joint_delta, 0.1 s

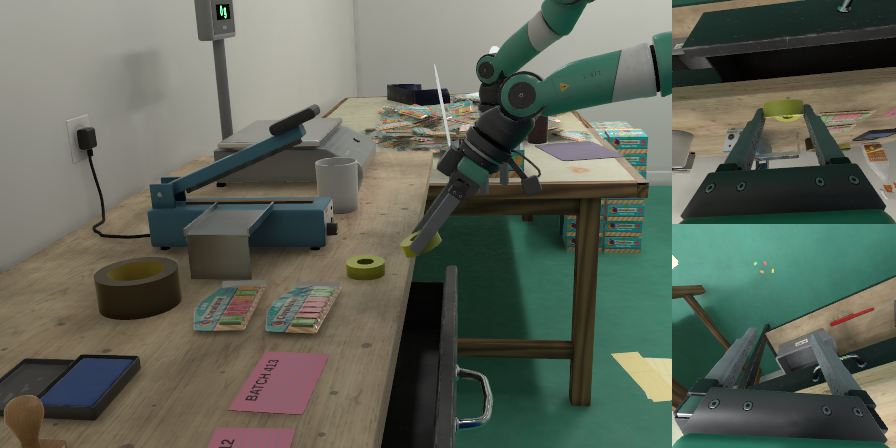R joints 6 40 15 0 -55 -6, 391 -239 895, 0 0 -100, 0 100 0, 80. L joints 20 -29 108 -8 -43 14, 223 307 954, 51 29 -81, -50 87 0, 55. Torso joints 516. Base. Camera -329 1140 1279, 62 -73 -29, -77 -63 -6

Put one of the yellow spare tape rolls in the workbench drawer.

R500503493500503500500 L586501487576479375490 B500500500
